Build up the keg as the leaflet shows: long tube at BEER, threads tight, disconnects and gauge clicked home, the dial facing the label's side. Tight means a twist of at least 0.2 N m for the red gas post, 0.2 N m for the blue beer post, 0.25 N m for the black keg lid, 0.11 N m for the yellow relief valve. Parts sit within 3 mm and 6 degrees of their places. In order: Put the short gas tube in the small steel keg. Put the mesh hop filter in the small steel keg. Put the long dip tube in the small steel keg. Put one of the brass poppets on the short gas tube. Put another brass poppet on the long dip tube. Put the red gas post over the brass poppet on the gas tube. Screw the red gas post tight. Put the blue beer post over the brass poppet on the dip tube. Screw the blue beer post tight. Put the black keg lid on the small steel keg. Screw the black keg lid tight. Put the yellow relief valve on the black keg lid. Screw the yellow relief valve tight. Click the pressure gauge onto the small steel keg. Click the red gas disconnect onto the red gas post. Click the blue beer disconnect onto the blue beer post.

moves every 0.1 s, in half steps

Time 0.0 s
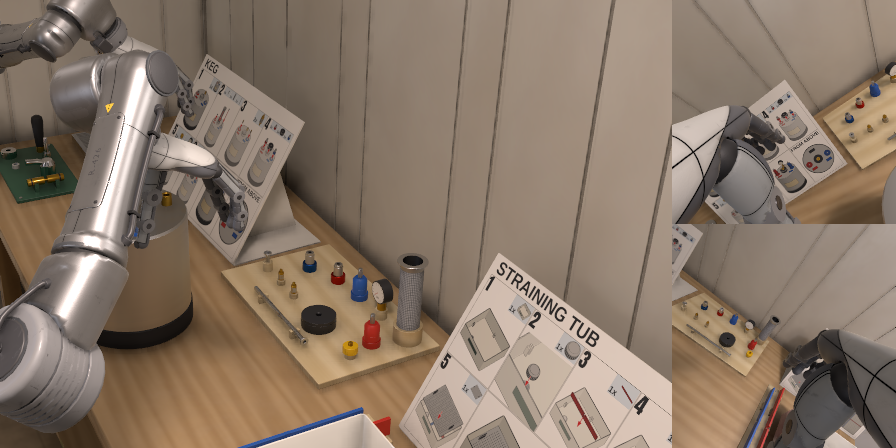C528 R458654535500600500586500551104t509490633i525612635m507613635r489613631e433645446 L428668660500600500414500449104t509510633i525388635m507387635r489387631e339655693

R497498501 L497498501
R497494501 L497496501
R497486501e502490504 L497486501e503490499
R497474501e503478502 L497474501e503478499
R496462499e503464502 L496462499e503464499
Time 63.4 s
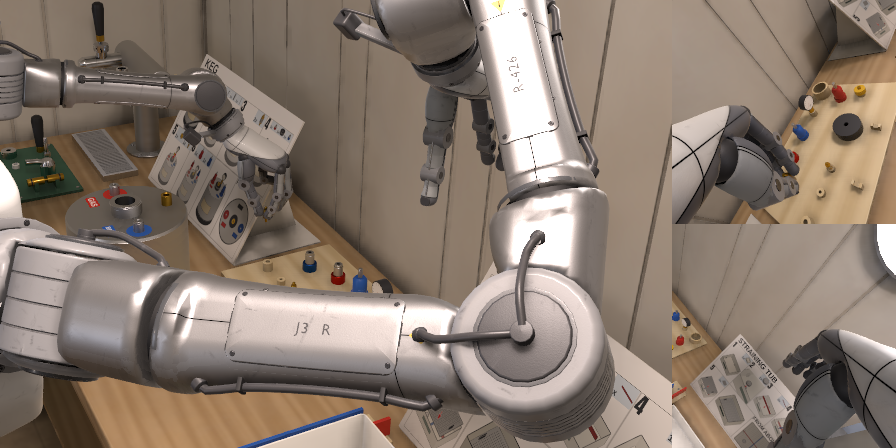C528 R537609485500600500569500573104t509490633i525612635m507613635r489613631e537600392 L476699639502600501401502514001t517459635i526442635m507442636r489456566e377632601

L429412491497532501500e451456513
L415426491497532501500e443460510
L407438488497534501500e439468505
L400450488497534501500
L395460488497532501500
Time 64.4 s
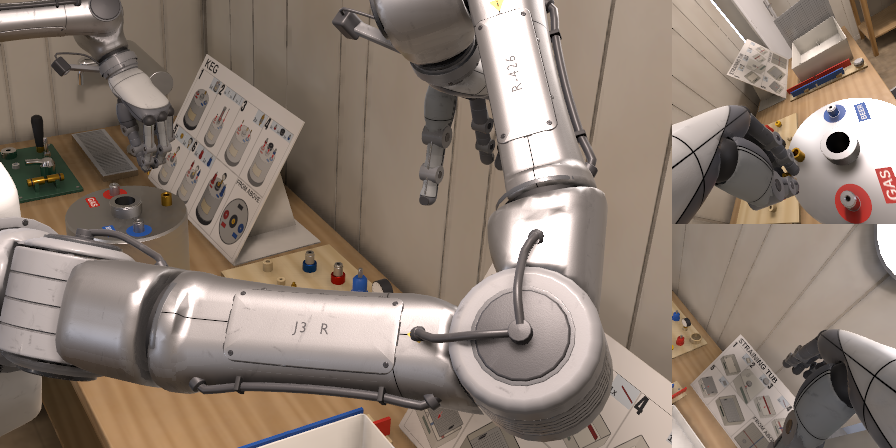C528 R537609485500600500569500573104t509490633i525612635m507613635r489613631e537600392 L429677633504600500423503563001t517459635i526442635m507442636r489456566e340617601

L418496489497524501500
L441504492497518501500
L460510495499512502500
L479514496499508502500
L492514497
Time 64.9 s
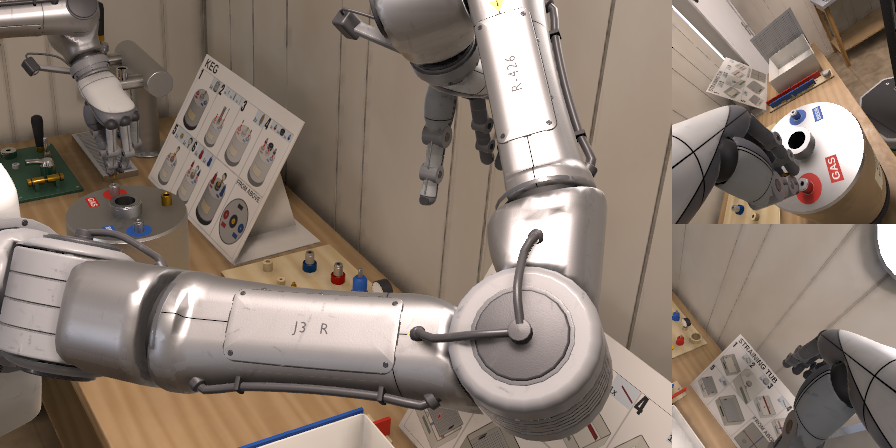C528 R537609485500600500569500573104t509490633i525612635m507613635r489613631e537600392 L415679632504600499433503574001t517459635i526442635m507442636r489456566e333616599

hold
L498502499
hold
hold
L499500494500502500500
hold
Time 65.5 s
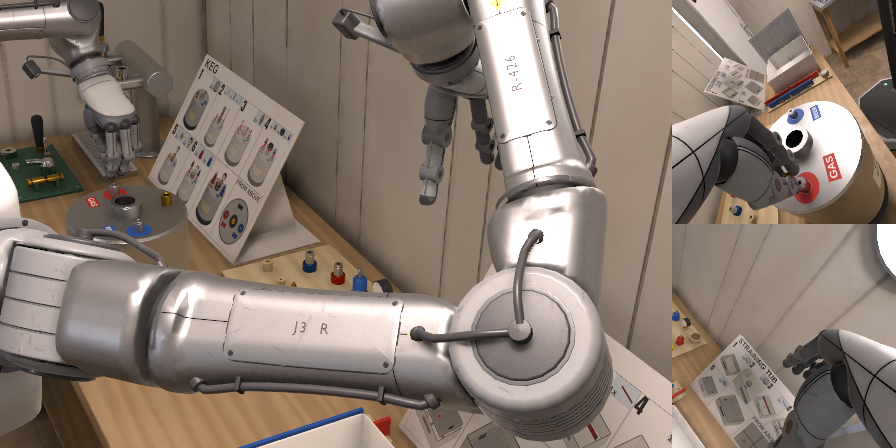C528 R537609485500600500569500573104t509490633i525612635m507613635r489613631e537600392 L415680632504600499433503574001t517459635i526442635m507442636r489456566e333617599

L499500494
L498500496t502494499i499502500m500504498r500500499
L498502496
L498502496
L499504497
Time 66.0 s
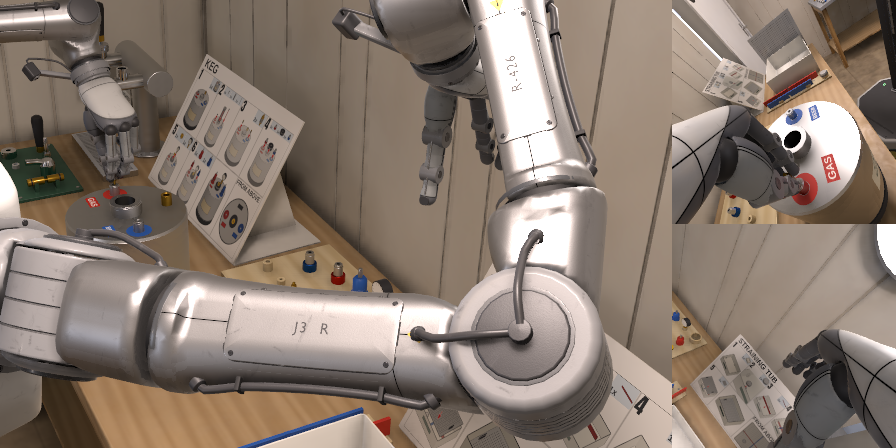C528 R537609485500600500569500573104t509490633i525612635m507613635r489613631e537600392 L415681631503600499434503575001t517458635i526441636m507442636r489456565e333617599

L498506499
L498506499
L498504499
L499502497
L499502497
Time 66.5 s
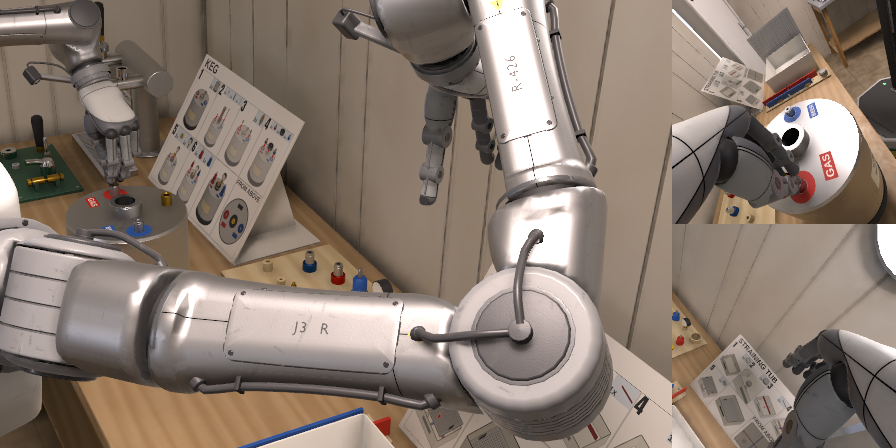C528 R537609485500600500569500573104t509490633i525612635m507613635r489613631e537600392 L415683631503600498434503575001t517458635i526441636m507441636r489456565e333618599

hold
hold
hold
Lt501497499i500501500m500502499
Lt500501500i500501500m500501500
Li500499500m500499500
